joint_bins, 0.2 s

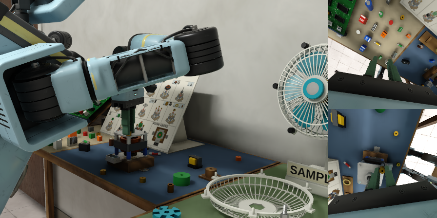R joints 138 31 -97 121 -77 84 -25, 400 -92 122, 0 0 -100, -91 -41 0, 16. L joints 132 71 -82 124 -76 103 -105, 403 332 171, 0 0 -100, 34 -94 0, 29. Torso joints 341. Base. Camera -249 -971 371, 66 73 -17, 75 -66 1

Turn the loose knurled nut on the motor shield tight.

132 128 124 129 128 124 214 0 128 128 128 128 128 128 128 66 128 128 128 128
